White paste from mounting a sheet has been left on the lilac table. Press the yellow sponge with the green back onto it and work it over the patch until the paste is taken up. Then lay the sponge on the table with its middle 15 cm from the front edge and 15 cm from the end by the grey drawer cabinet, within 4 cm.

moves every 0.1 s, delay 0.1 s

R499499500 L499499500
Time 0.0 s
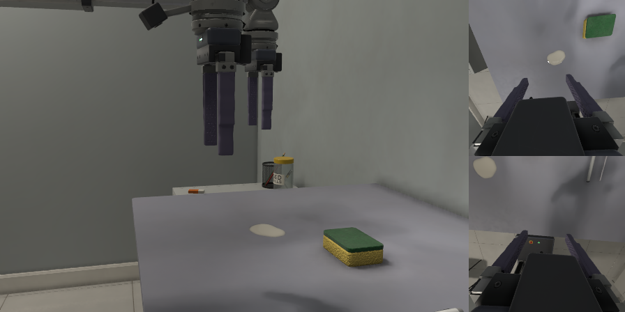C509 R495517394500600500525500403080e472454385 L513517471500600500525500403080e489454464

R504499503501496498500 L493499500
R511499507501491496500 L482499501
R521498513503484493500 L467499502
R530497519504477490500 L454499502
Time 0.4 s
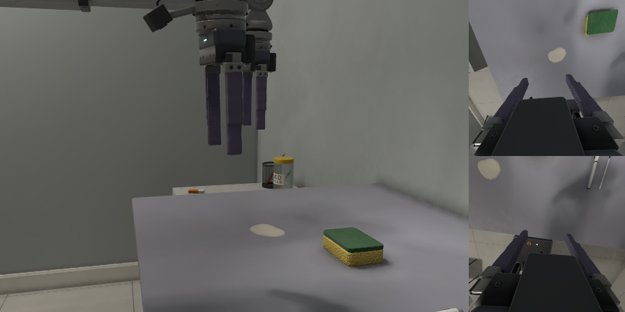C509 R500517397505600502536500407080e473454387 L507517471500600500525500403080e483454465

R535496523506473489500 L447499503
R537494524507471489500 L444499503
R537493524509471489500 L444499503
R537491524510471490500 L443499503
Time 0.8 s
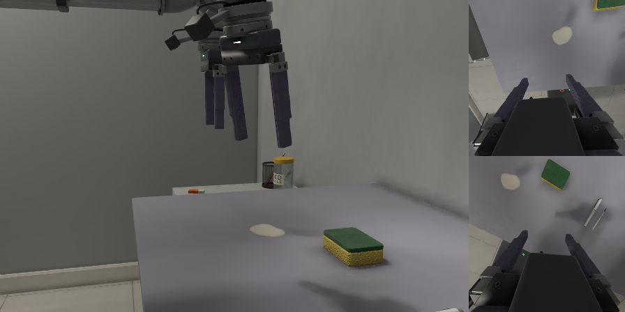C509 R514515406516597516569500428080e480454388 L485517472500600500525500403080e461454465

R536490524511471491500 L444499504
R536489525512471492500 L444499503
R536488524512471493500 L445499503
R535487524513471495500 L445499503
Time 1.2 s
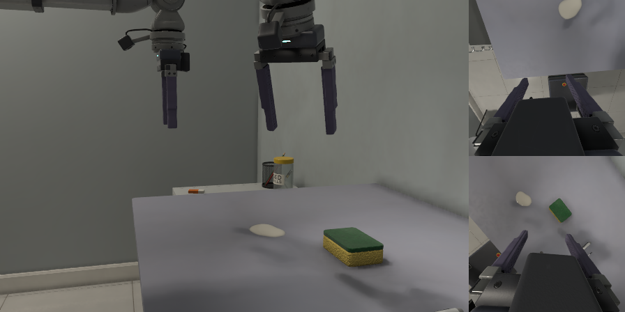C509 R529512416516591537592500460080e495454385 L463517474500600500525500403080e439454465

R535485525513471496500 L444499503
R535484524514471497500 L444499503
R532484522513473499500 L448499503
R528485519511477500500 L455499503
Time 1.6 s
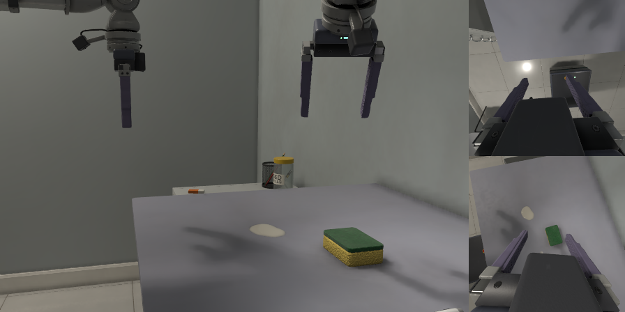C509 R543506426500582557600500499080e519454384 L441517475500600500525500403080e418454465

R522488515509482500500 L465499502
R515490511506487500500 L475499502
R508493506504492500500 L485499501
hold
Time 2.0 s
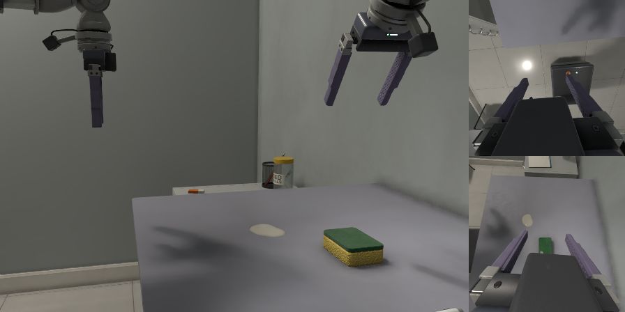C509 R550503431488577563598500519080e533454385 L430517476500600500525500403080e408454464

hold
hold
hold
hold
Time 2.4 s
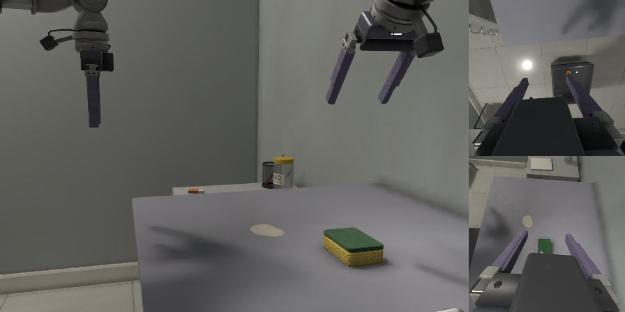C509 R550502431488576563598500520080e533454385 L430517476500600500525500403080e408454464

hold
L499499499
hold
hold
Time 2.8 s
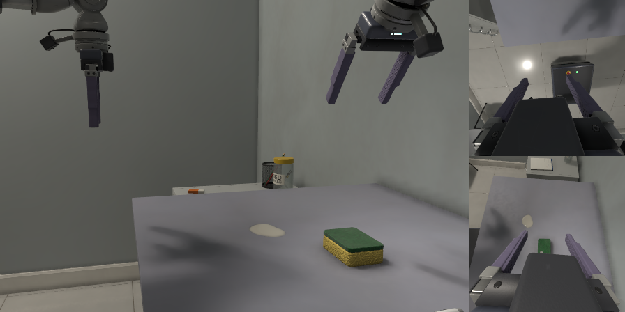C509 R550502431488576563598500519080e533454385 L430517476500600500525500403080e408454464

hold
hold
R499502500e501503500 L499502500e500503500
R499507500e501509500 L499508500e500509500
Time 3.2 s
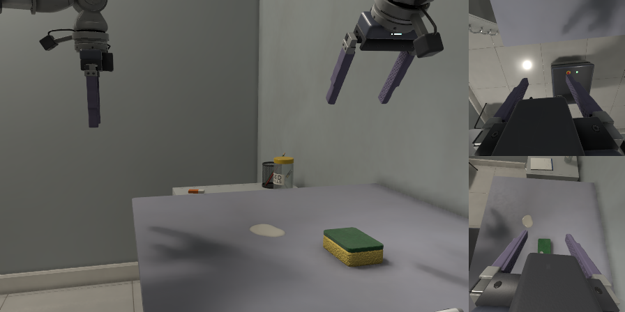C509 R550503431488576563598500519080e533455385 L430517476500600500525500403080e408455464

R499513500e501515500 L499514500e500515500
R500519500e501519500 L500519500e500519500
R500524499e501522501 L500524500e500522500
R500529499e500524503 L500529500e500524500
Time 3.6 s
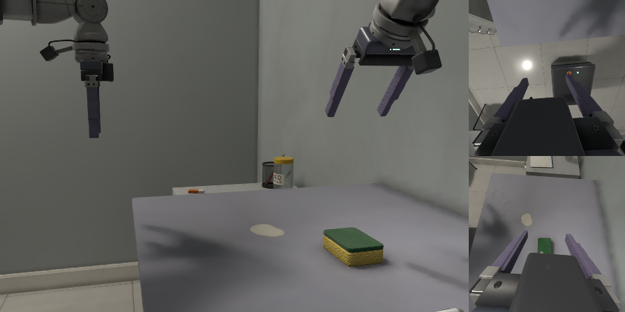C509 R550510431488577563598500519080e533462385 L430525476500600500525500403080e408462464

R499528500e500524503 L499529499e500524500
R499527500e500524502 L499529499e500524500
R499527500502500501500e501524501 L500530499e500524500
R500526500e501524501 L500530500e500524500
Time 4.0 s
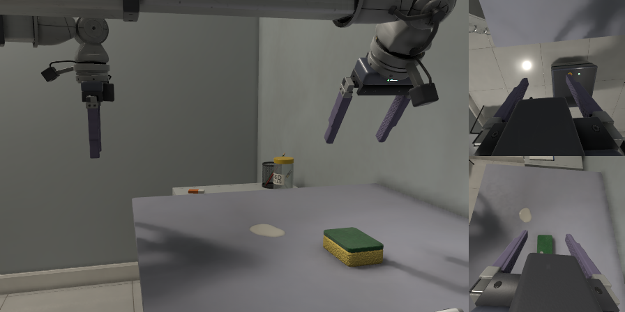C509 R550521431488578562598500519080e533472386 L430535476500600500525500403080e407472464

R500526500e501524501 L500529500e500524500
R500527500e500524501 L499531500e500524500
R499527499e499524500 L499530500e500524500
R499526499e499524500 L499529500e500524500
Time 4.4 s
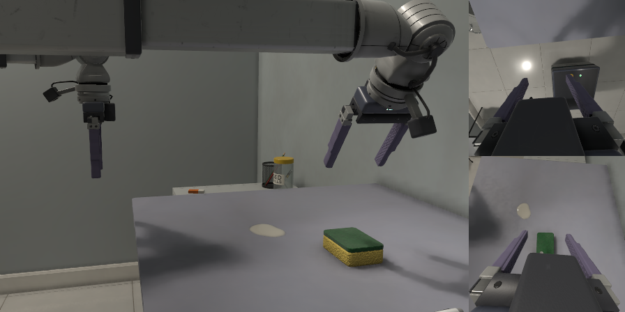C509 R550531431488578562598500519080e534482386 L430545476500600500525500403080e407482464

R499526500e499524500 L500530500e500524500
R500527500e500524501 L500530500e500524500
R500526500e500524501 L500529500e500524500
R500526499e500524500 L499529499e500524500
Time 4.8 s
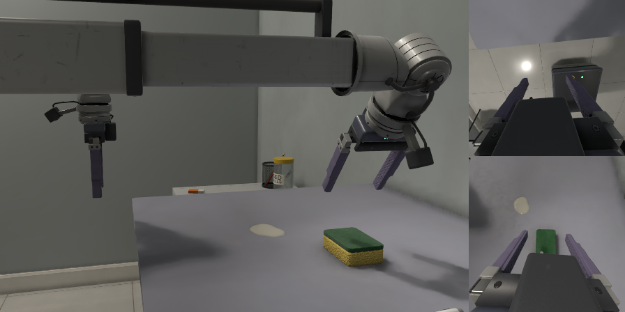C509 R550541431488578562598500519080e534492386 L430555476500600500525500403080e408492464

R499526499e500524500 L499529499e500524500
R499525500e500524500 L500528500e500524500
R499522500e500524498 L500525500e500524500
R500517500e501521497 L500520500e500521500
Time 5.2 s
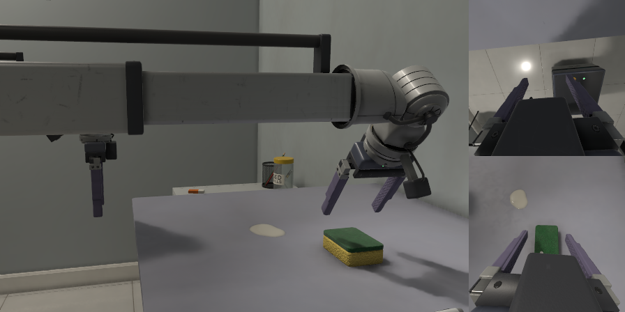C509 R550550431487577563598500519080e533502385 L430565476500600500525500403080e408502464

R500509499e500512498 L499511500e499512500
hold
hold
hold
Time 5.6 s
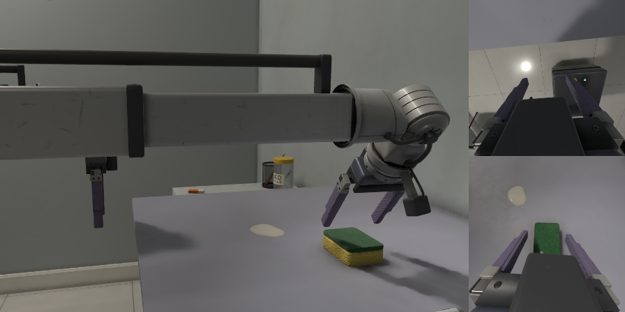C509 R550553431487576563598500519080e534505385 L430568476500600500525500403080e407505464

hold
R500508500494499498500
R500516500488498497500
R500520501483497496500
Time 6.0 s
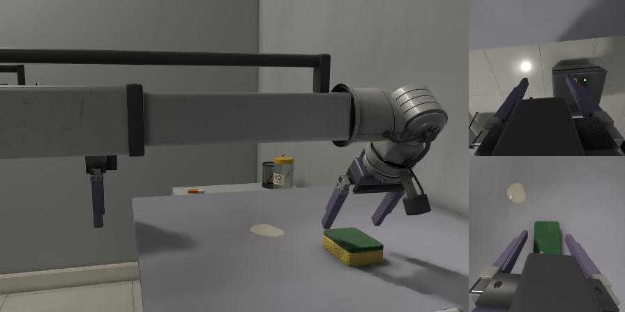C509 R550556431488581557598500521080e533505388 L430568476500600500525500403080e407505464

R500520500482496496500
R501517499483496496500
R501513499486497496460
R500508499490499497460
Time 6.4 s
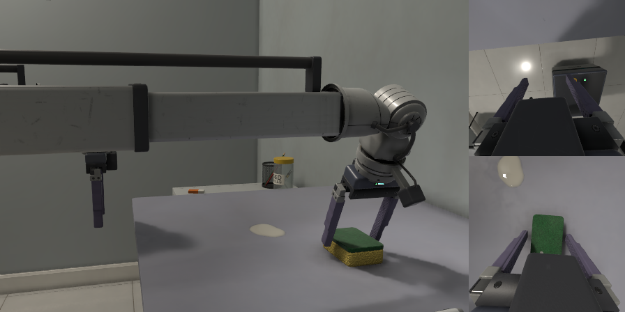C509 R551563430490593537597500525080e533505399 L430568476500600500525500403080e408505464

R499504500494499498460
R500501499498500499460
R500499499500500500467 L500499499
hold
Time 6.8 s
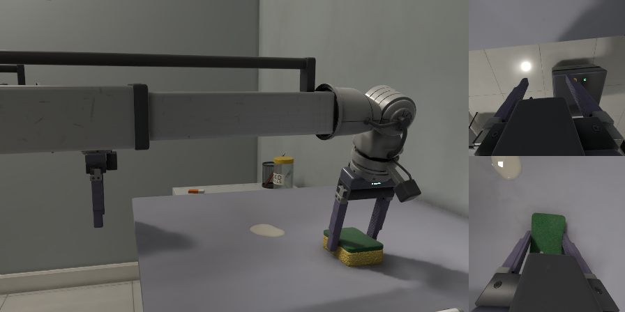C509 R551564430492594532597500526053e532505402 L430568476500600500525500403080e408505464

hold
hold
hold
hold
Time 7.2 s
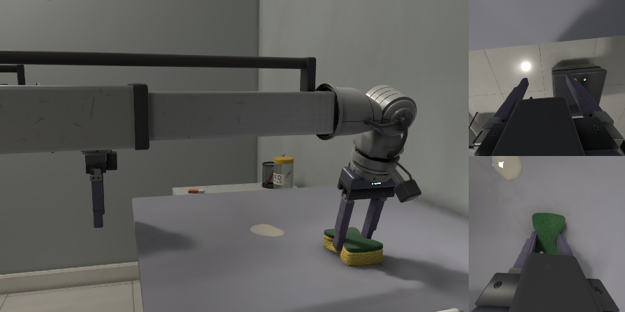C509 R551564430492594532597500526039e532505402 L430568476500600500525500403080e408505464

R499496501505500501500
R498491502510500503500
R495485504515500504500
R491480509518500505500
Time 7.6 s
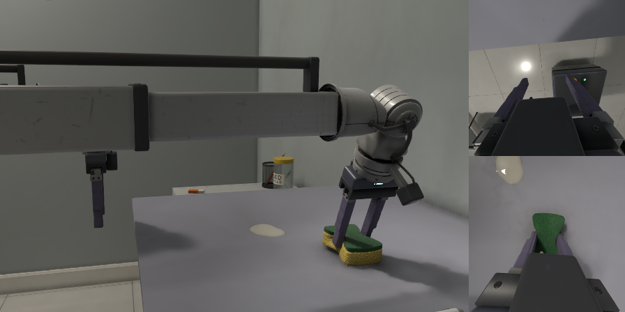C509 R550561431489590542597500526039e533505397 L430568476500600500525500403080e408505464

R482477516519500505500
R474477523517500505500
R465484532511500503500
R458492538
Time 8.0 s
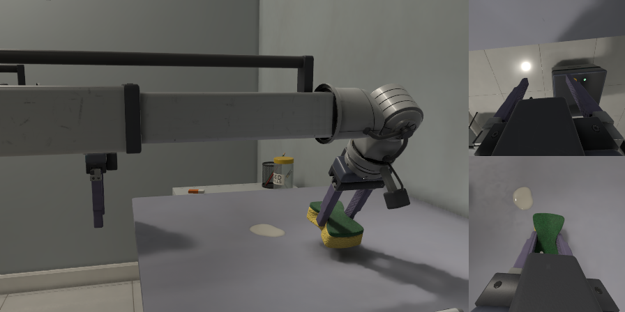C509 R540554440484578561597500526039e527505395 L430568476500600500525500403080e408505464

R455497541
R455500539499499500500
R462508533494499498500
R470516526488500497500
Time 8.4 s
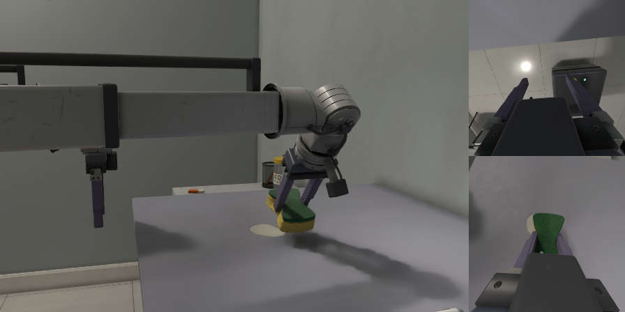C509 R523555456484579559596500526039e510505409 L430568476500600500525500403080e408505464

R480520518483500495500
R487521510481500495500
R493517504482500495500
R496512502485500496500
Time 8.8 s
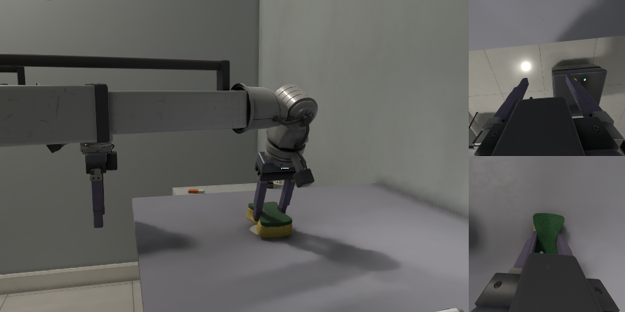C509 R517563461490592538596500526039e502505425 L430568476500600500525500403080e408505464

R499508500489500497500
R500505499492500498500
hold
hold
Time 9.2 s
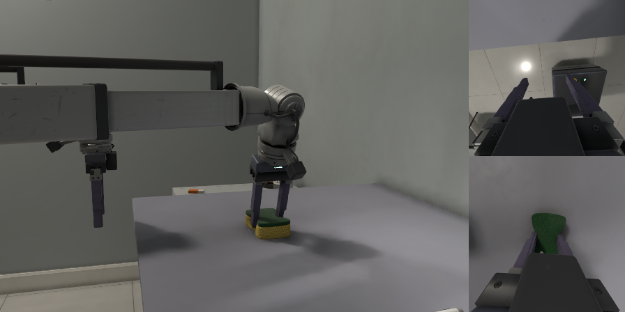C509 R517565461493596527596500526039e500505431 L429568476500600500525500403080e408505464

hold
R512500500
R523500501
R524500504500500500500
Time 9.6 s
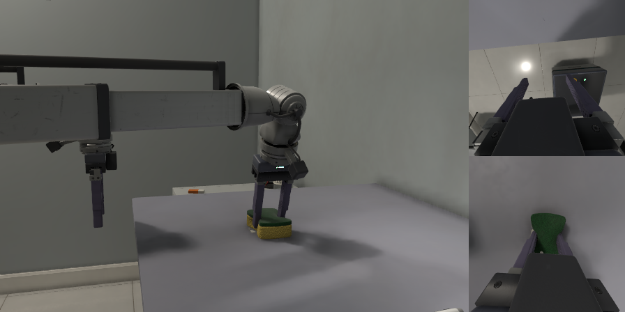C509 R521565461492596527596500526039e504505432 L429568476500600500525500403080e408505464

R516500507
R503500509
R492500510
R480500507
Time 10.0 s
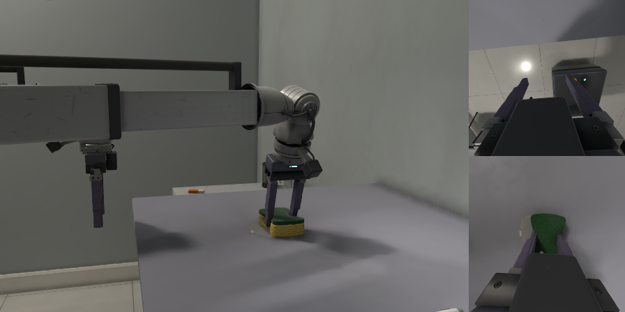C509 R523565464493596526596500526039e506505435 L430568476500600500525500403080e408505464

R472499502
R469499494
R470499489
R478499485
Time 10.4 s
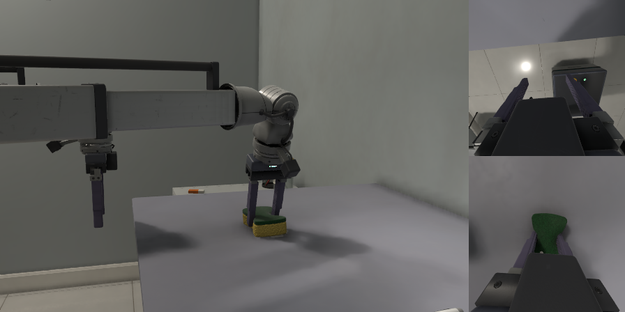C509 R512565463493596526596500526039e496505433 L430568476500600500525500403080e408505464

R486499483
R499500484
R510500486
R521500492
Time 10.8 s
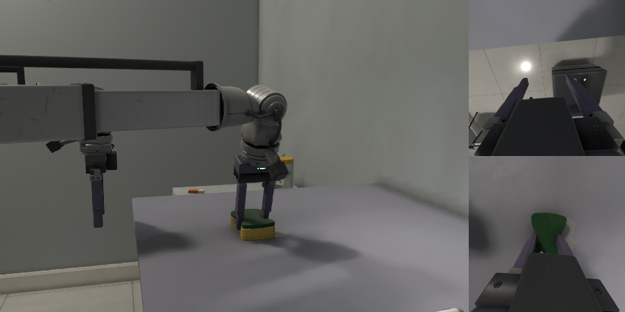C509 R511565458493596527596500526039e494505428 L429568476500600500525500403080e408505464

R528500497
R531500505 L500500500
R530500510
R523500515
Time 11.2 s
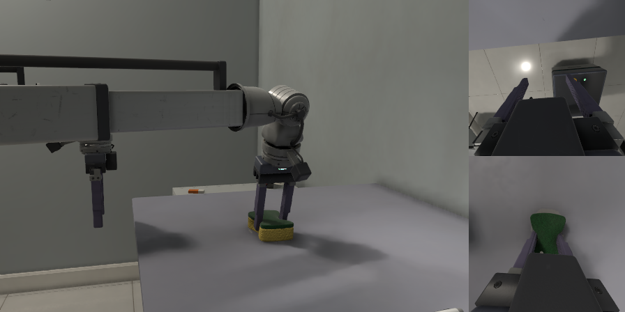C509 R521565459492596526596501526039e504505429 L429568476500600500525500403080e407505464

R514499516
R501499516
R491499513
R480499508 L500499500
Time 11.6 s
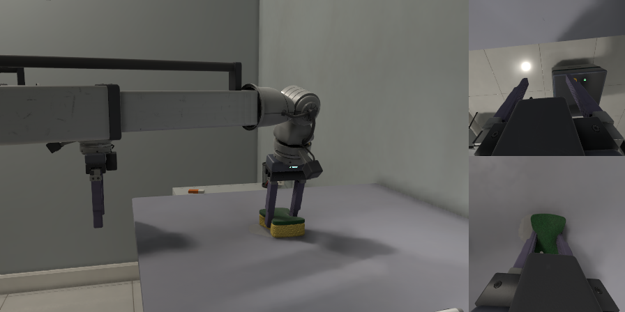C509 R523565464493596526596500526039e506505435 L430568476500600500525500403080e408505464

R472499502
R468499495500500500500
R470499489
R478499484
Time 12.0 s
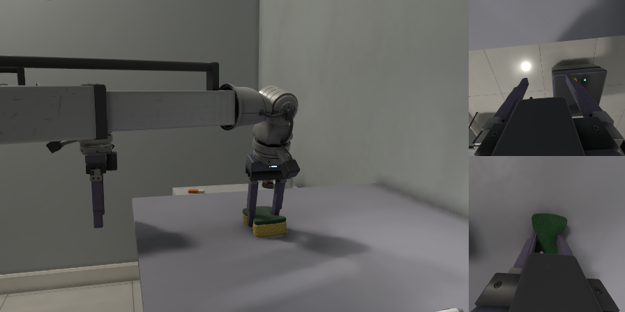C509 R512566463493596526597499526039e496505433 L429568476500600500525500403080e408505464

R485498484501500501500
R489495492505500502500
R489492504510500503500
R485487515514500505500
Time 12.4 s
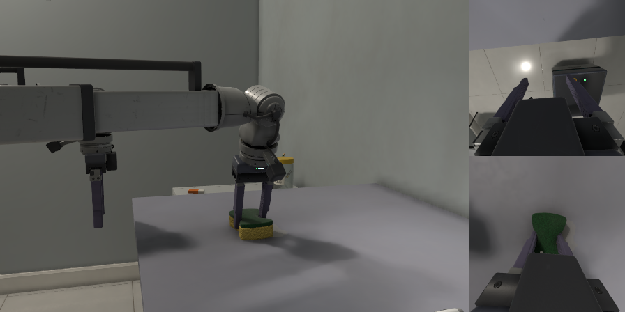C509 R507564461492594532597499526039e491505427 L430568476500600500525500403080e408505464

R481484522517500505500
R476481528518500505500
R473479531517500505500
R474481530515500504500
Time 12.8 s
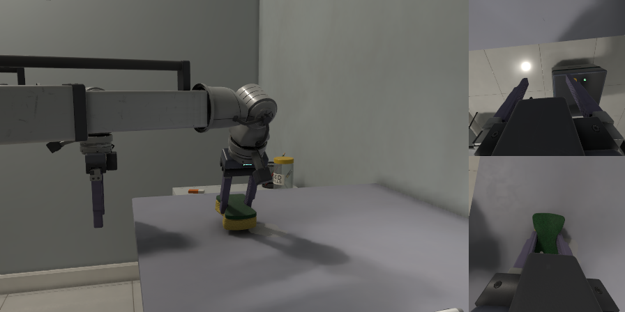C509 R498558471486584553597500526039e486505425 L430568476500600500525500403080e408505464

R479484525511500503500
R487490515507500502500
hold
hold
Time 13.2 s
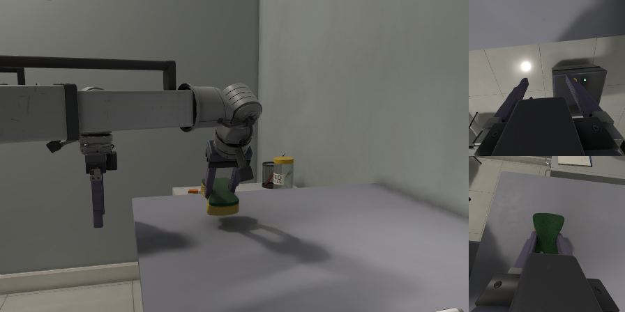C509 R493554478484577561597500526039e482505426 L430568476500600500525500403080e408505464

hold
R494499509
R489500520500499500500
R484507529495499498500
